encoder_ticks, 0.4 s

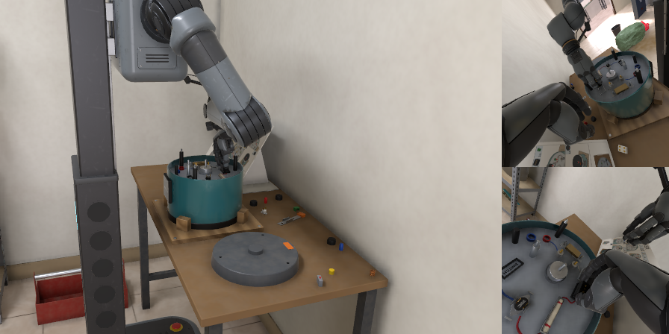R joints 25 36 -80 120 29 -52 -5, 297 66 193, 7 -5 -100, -1 100 -5, 23, tips 16 27 124, 25 66 125, 6 67 124, -14 43 56. L joints -8 94 -28 135 100 -35 -55, 332 250 274, 1 0 -100, -17 99 0, 17, tips 17 -30 123, 25 -64 124, 6 -63 124, -13 -40 66. Torso joints 837. Base. Camera -178 -1300 682, 37 87 -33, 93 -37 5
2333,2462,1142,3408,2377,1457,1991,23,16,27,124,25,66,125,6,67,124,-14,43,56,1959,3119,1734,3589,3184,1649,1418,17,17,-30,123,25,-64,124,6,-63,124,-13,-40,66,837,0,0,2048

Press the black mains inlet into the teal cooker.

2341,2478,1154,3395,2455,1504,1958,8,18,40,120,24,59,124,6,62,123,-13,42,56,1958,3119,1734,3589,3185,1650,1417,17,17,-30,123,25,-64,124,6,-63,124,-13,-40,66,837,0,0,2048
